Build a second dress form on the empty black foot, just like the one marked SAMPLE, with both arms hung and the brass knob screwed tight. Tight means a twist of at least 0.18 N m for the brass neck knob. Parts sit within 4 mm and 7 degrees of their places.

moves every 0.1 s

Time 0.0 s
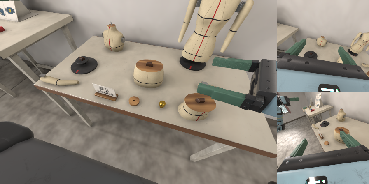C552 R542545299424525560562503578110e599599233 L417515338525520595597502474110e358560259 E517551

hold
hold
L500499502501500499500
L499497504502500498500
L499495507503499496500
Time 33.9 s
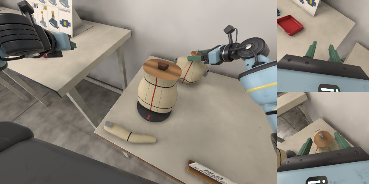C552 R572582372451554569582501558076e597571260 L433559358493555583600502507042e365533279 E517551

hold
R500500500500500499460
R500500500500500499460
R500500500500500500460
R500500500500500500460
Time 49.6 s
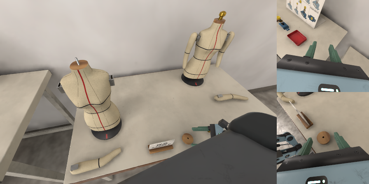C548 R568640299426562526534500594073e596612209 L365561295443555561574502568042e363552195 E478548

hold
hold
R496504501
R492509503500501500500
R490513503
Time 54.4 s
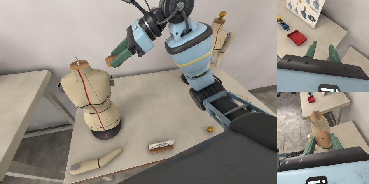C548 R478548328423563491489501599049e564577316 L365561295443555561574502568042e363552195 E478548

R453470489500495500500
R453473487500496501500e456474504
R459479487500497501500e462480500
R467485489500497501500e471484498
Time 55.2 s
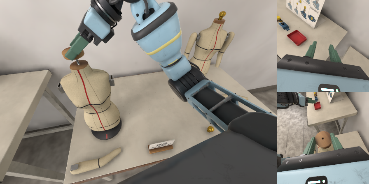C548 R455539322424563486482500598049e542565317 L365561295443555561574502568042e363552195 E478548

hold
R500500500
hold
R501503500500500499500
R501505500
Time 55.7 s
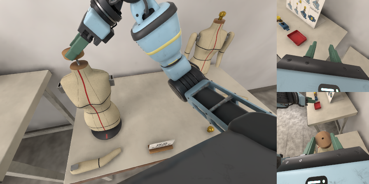C548 R455539322424563486482500598049e542565317 L365561295443555561574502568042e363552195 E478548

R500504500
R500503501
R500503500
R500503500
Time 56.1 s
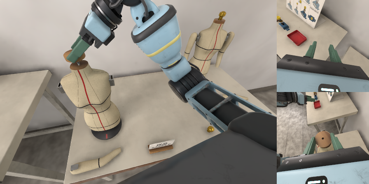C548 R455540322424564486482501598049e542566317 L365561295443555561574502568042e363552195 E478548

R500503500
R500503500
R500504500
R500505500
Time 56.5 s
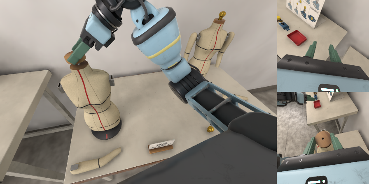C548 R455542322424564486482501598049e543567317 L365561295443555561574502568042e363552195 E478548

R500506500
R500506500
R500506500
R500505500
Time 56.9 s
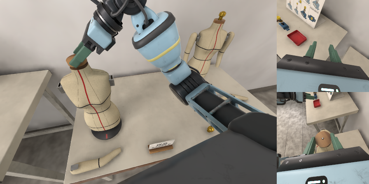C548 R455545322424564486482501598049e544569317 L365561295443555561574502568042e363552195 E478548

R500505500
R500506500
R500506500
hold
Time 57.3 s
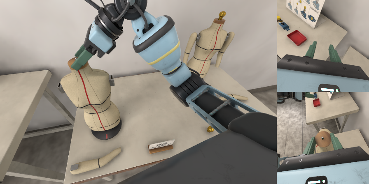C548 R455547322424564486482501598049e544571316 L365561295443555561574502568042e363552195 E478548

hold
R500502500500500499525
hold
hold
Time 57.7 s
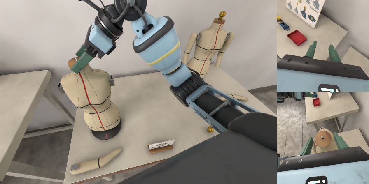C548 R455547322425564486482501598069e544571316 L365561295443555561574502568042e363552195 E478548

hold
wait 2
R502497500
R505491501
R511485502
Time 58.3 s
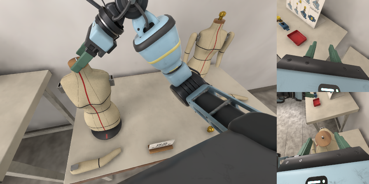C548 R456546322425564486482501598074e545570317 L365561295443555561574502568042e363552195 E478548

R519482504
R529492505500502498474
R538511505499504496500e535505505
R544527505498506494500e545514501
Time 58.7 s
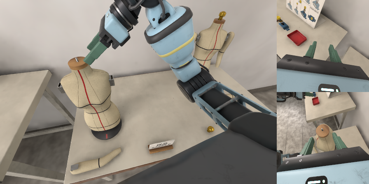C548 R468543324426566488485501599055e553568319 L365561295443555561574502568042e363552195 E478548

R544535504498506494500
R543536503498506494500
R542537504498506493500
R542535503498506493500e547512489
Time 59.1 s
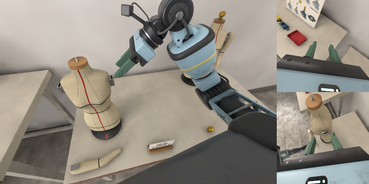C548 R486558325431572493495505600048e572577315 L365561295443555561574502568042e363552195 E478548

R544536502497507492500e554506487
R545536502497508492500
R545535501498508492500
R544534500498508492500
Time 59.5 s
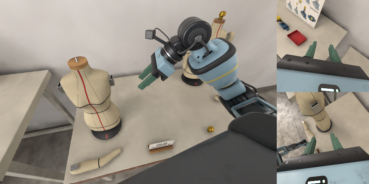C548 R505573326439579497507509599048e594580308 L365561295443555561574502568042e363552195 E478548

R545533499497508491500
R546533498497509490500
R547532497497510490500
R547531495497510490500
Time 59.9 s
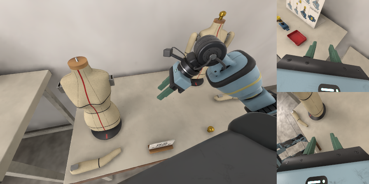C548 R525588325450587502522511597048e613580296 L365561295443555561574502568042e363552195 E478548

R548530494496510489500
R548530494496510489500e536484469
R548530493497510489500e533484468
R545529492497510490500e530479469
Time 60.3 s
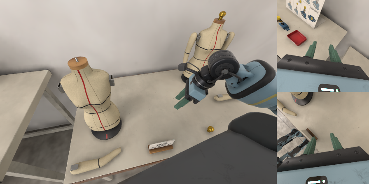C548 R543599322463593503536512593048e629573282 L365561295443555561574502568042e363553195 E478548

R541526493497509491500e524481473
R540524493498508491500e518490473
R539524493498508491500e513500473
R540524492497508492500e509508471
